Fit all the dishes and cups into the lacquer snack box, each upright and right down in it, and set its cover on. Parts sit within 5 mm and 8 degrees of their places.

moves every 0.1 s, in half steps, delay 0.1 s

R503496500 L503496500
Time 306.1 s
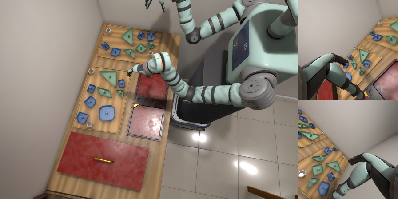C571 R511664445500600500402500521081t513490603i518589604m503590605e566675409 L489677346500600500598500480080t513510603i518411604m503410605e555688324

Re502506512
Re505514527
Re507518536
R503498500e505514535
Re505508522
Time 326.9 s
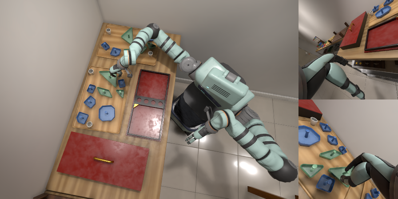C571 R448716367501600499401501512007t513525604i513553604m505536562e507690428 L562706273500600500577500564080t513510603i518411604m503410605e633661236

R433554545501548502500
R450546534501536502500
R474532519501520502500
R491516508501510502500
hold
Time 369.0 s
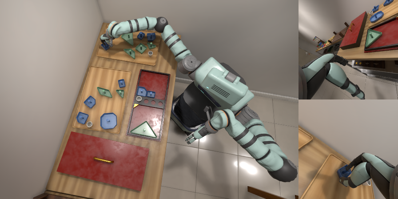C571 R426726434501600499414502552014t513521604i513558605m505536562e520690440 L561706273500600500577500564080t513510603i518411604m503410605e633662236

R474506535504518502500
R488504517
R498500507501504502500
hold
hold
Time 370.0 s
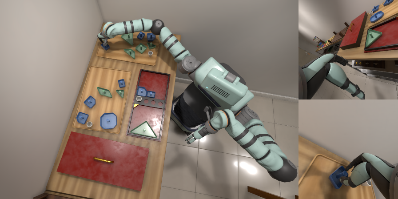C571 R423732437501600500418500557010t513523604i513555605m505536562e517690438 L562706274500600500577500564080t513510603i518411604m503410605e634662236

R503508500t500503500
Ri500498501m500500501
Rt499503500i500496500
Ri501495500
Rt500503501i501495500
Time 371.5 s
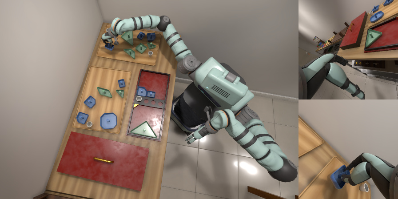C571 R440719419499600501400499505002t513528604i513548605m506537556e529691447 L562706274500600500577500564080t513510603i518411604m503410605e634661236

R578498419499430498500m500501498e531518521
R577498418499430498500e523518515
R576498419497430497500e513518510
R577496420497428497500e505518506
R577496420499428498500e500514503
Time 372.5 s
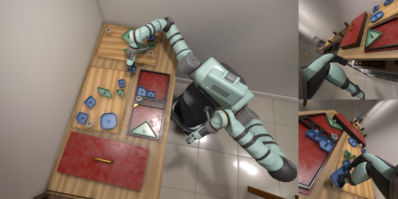C571 R479719377499600500465500406003t513528604i513548605m506538554e532698450 L562706274500600500577500564080t513510603i518411604m503410605e633661236

R573502426499436498500e458490475
R557516440499448498500e466490478
R539528460500464497500e476492484
R522530479500482497500e485502492
R509520492499494498500e496500498
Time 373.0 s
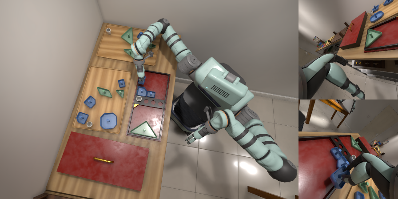C571 R492724363500600501505501400003t513528604i513548605m506538554e525697446 L561706273500600500577500564080t513510603i518411604m503410605e633661236

R506508501
hold
hold
R502498499
hold
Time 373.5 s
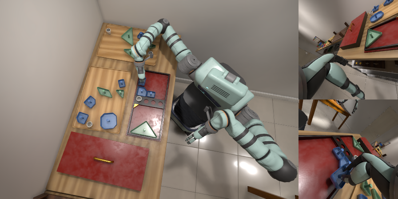C571 R492726363500600500506500400003t513528604i513548605m506538554e526697446 L562706273500600500577500564080t513510603i518411604m503410605e633662236

hold
R504498499498498501500
R506504501497496503500
R504512502
R503516500500498503500
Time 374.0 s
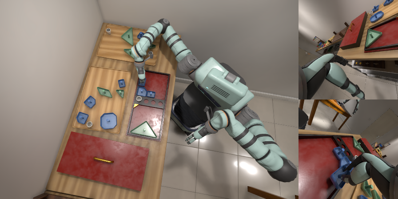C571 R492728363500600499508499400003t513528604i513548605m506538554e527698447 L562706274500600500577500564080t513510603i518411604m503410605e633662236

R503518500
R503518500
R502514499
R503508500
R504502499
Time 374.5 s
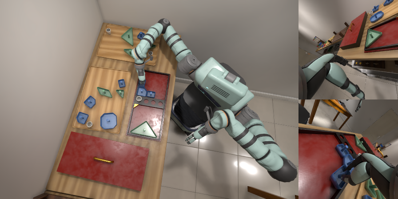C571 R492733363499600499509499400003t513528604i513548605m506538554e527698448 L562706274500600500577500564080t513510603i518411604m503410605e633662236

hold
R503498500
hold
Rt500505499i501496499
Rt500502500i500499500
Rt500499500i500501500
Rt500499500i500501500
Rt500498500i500502500
Rt500497500i499502500
Rt500495500i499506500m500500501
Rt500496500i499506500m500498503
Ri500505500m500500503
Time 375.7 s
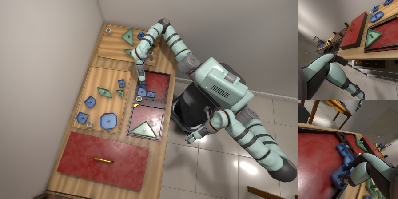C571 R492734363499600499509499400011t512522604i513554605m506537555e527698448 L562706274500600500577500564080t513510603i518411604m503410605e633662236

Ri500503500m500498504
Rm500499503
R503488500m500499503
R503474500
R503454500502502499500m500500502
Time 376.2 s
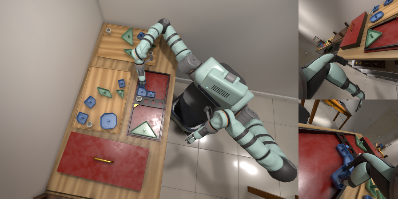C571 R492732363499600499509499400013t512521604i513557605m506536560e527698447 L562706274500600500577500564080t513510603i518411604m503410605e633662236

R502436499
R503428497502500499500
R503432500m499501501e479492484
R503448500
R503468500
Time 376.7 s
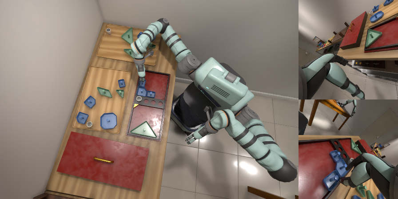C571 R492716363499600500508500400013t512521604i513558605m505536562e524695445 L562706273500600500577500564080t513510603i518411604m503410605e633662236

R503484500
hold
hold
hold
R499496496
R479490481502508499500
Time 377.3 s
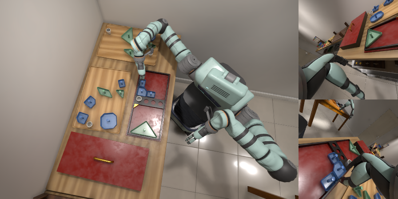C571 R492713363500600500508500400013t512521604i513558605m505536562e523695444 L562706274500600500577500564080t513510603i518411604m503410605e633662236

R447480458503522497500
R415474430502534499500
R399472407500542500500
R400474399500544503500e435456403
R417478403498540504500e449462407
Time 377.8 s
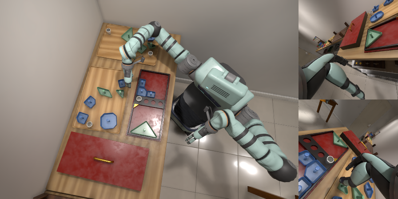C571 R469708343503600502477502403013t512521604i513558605m505536562e507685425 L561706273500600500577500564080t513510603i518411604m503410605e633661236

R443482425497530505500e465474427
R471490459497516505500
R491492486
hold
R503496500
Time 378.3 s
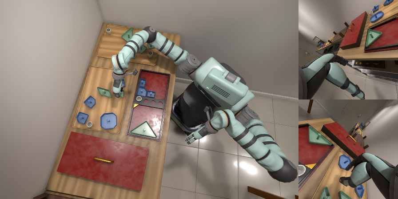C571 R460706332501600500463500407013t512521604i513558605m505536562e503681416 L562706274500600500577500564080t513510603i518411604m503410605e634661236

hold
R501498502501502502500t500495500i500505500
R501496507501504502500t500489500i500510500
R498496523500508500500i500510500
R493496548500516500500
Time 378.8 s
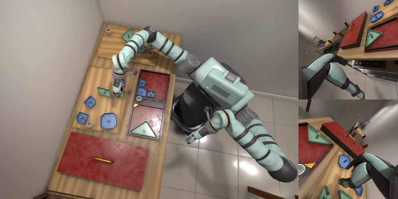C571 R460706334500600500460500408025t512513604i513566605m505536562e504682417 L562706273500600500577500564080t513510603i518411604m503410605e633661236

R487496568500526500500
R484496581500530500500
R481496586500532500500
R482496588500534500500
R482496588500534500500
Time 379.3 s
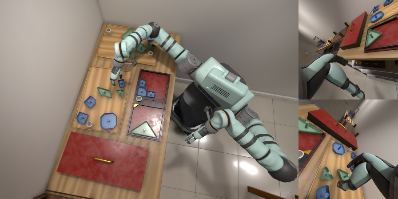C571 R455706357500600499436500423029t512510604i513568605m505536562e511687430 L562706274500600500577500564080t513510603i518411604m503410605e634661236

R481496586501532502500
R481496586503532500500
R482496588502534499500
R482496588500534500500e519518523
R481496586501534502500e515520518
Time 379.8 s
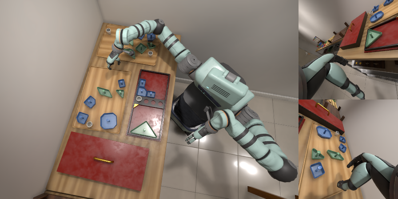C571 R449706381500600499415500448029t512510604i513568605m505536562e518691440 L562706274500600500577500564080t513510603i518411604m503410605e633661236

R481496586501534502500
R482496585503532500500
R484496587503532500500
R482496588500534500500
R481494586500534500500
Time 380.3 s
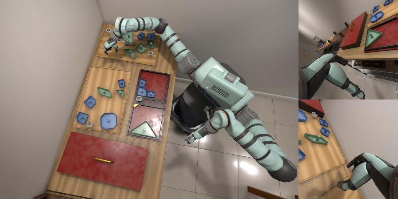C571 R443706406500600500403500477029t512510604i513568605m505536562e523694444 L562706274500600500577500564080t513510603i518411604m503410605e634662236

R481496586501534502500e504508505
R481496586501534502500
R481496586503534500500
R482498585503532500500
R482500585501532502500
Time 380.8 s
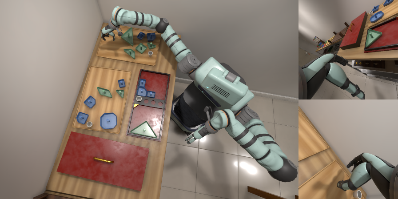C571 R437706430501600500400501510029t512510604i513568605m505536562e524695445 L562706274500600500577500564080t513510603i518411604m503410605e633661236

R481510586501534502500
R481528586501534502500
R481544586503534500500e491504495
R481550586503534500500e485504492
R480552582501532502500e484498487
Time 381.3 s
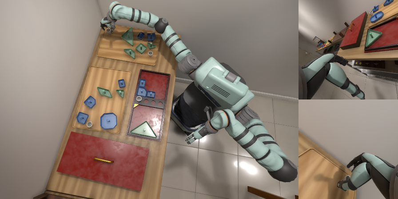C571 R431716455501600500409501541029t512510604i513568605m505536562e523695444 L562706274500600500577500564080t513510603i518411604m503410605e634661236

R482554575501528502500e477496482
R486548561503522500500
R492532538503514503500
R498516517503508503500
R502504506
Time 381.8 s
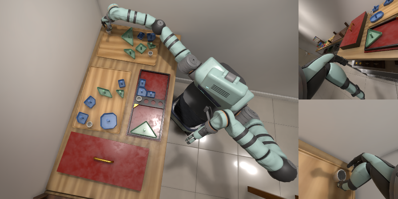C571 R427728469500600500418500557029t512510604i513568605m505536562e519694441 L561706274500600500577500564080t513510603i518411604m503410605e634662236

hold
hold
R503504497
R503514497t500502500i500498500
R503518497t500505500i500496500
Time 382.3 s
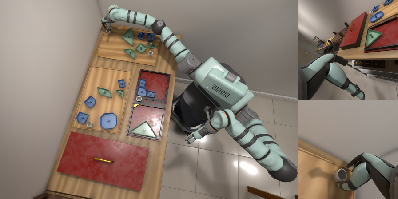C571 R427731469500600501418500557028t512511604i513568605m505536562e519694441 L562706274500600500577500564080t513510603i518411604m503410605e634662236

R504518499t500503500i500498500
R503514500t500505500i500495500
R502508499t500504500i500495500
R503502497t500504500i500495500
Rt500504500i500495500
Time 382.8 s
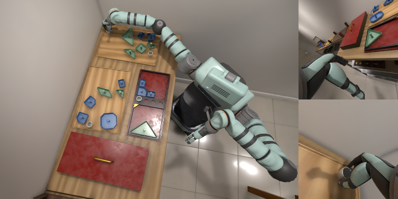C571 R427734469500600501418500557020t513517604i513562605m505536562e520695442 L562706274500600500577500564080t513510603i518411604m503410605e634662236

Rt500504500i500495500
Rt500504500i500495500
Rt500501500i500498500
Rt500505499i500495499m500500499
R503490500t501506498i501493498m501500497
R504478499t501508498i501492498
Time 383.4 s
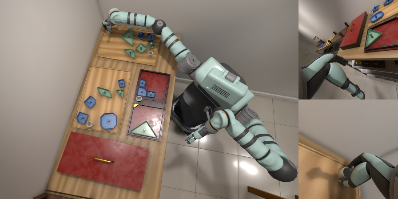C571 R427734469500600501418500557016t513519604i513558605m505536561e520695442 L562706274500600500577500564080t513510603i518411604m503410605e634662236

R506460495500498500500m500500497
R511440488500496500500m500500497
R520436471500490500500
R535450445500480500500m500500497
R548468426500474500500e544520534
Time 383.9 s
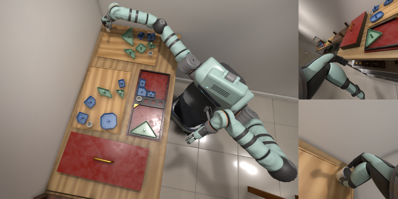C571 R431721462500600501413500550015t513519604i513558605m505536557e524695445 L562706273500600500577500564080t513510603i518411604m503410605e634661236

R555486415500470500500e545526533
R557496409499466498500e543522527
R555498407497464497500t500507499m500501499e535516520
R555496407497466497500e528514515
R558498407499466498500e526512512
